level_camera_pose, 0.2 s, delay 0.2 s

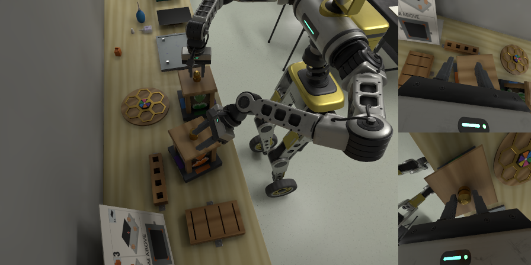R -15 770 782, 0 100 0, -100 0 2, 37. L -7 716 433, -69 71 -13, -19 0 98, 50. Base. Camera 972, -1 84 54, 100 1 0
R496692445500600500400500502037 L498679358431571487481500598050 B500500500

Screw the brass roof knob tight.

R496692445500600500434500425037
